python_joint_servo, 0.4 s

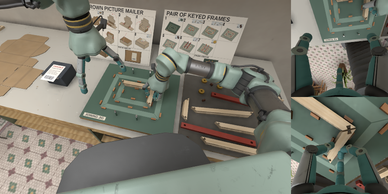R joints 61 35 -73 107 -145 102 -32, 478 -115 44, 8 18 -98, -38 -90 -20, 12, tips 0 -22 146, 5 8 142, -5 8 142. L joints 108 27 -93 108 -109 110 -45, 444 86 279, 0 0 -100, 0 -100 0, 142, tips 0 82 147, 71 -41 147, -71 -41 147. Torso joints 441. Base. Head -10 55. Camera 97 -12 605, 56 -9 -83, -17 -99 0
right.servo_j([1.059, 0.612, -1.270, 1.868, -2.531, 1.776, -0.554])
right.gripper.move(0.012)
right.move_thumb(0.000, -0.022, 0.146)
right.move_index(0.005, 0.008, 0.142)
right.move_middle(-0.005, 0.008, 0.142)
left.servo_j([1.883, 0.471, -1.624, 1.880, -1.898, 1.913, -0.785])
left.gripper.move(0.142)
left.move_thumb(0.000, 0.082, 0.147)
left.move_index(0.071, -0.041, 0.147)
left.move_middle(-0.071, -0.041, 0.147)
torso.move(0.441)
base.move(0.000, 0.000, 0.000)
head.move(-0.168, 0.967)

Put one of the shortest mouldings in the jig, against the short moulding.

right.servo_j([1.119, 0.558, -1.346, 1.812, -2.551, 1.857, -0.565])
right.gripper.move(0.018)
right.move_thumb(0.000, 0.008, 0.129)
right.move_index(-0.019, -0.011, 0.118)
right.move_middle(0.019, -0.011, 0.119)
left.servo_j([1.883, 0.470, -1.624, 1.880, -1.898, 1.913, -0.785])
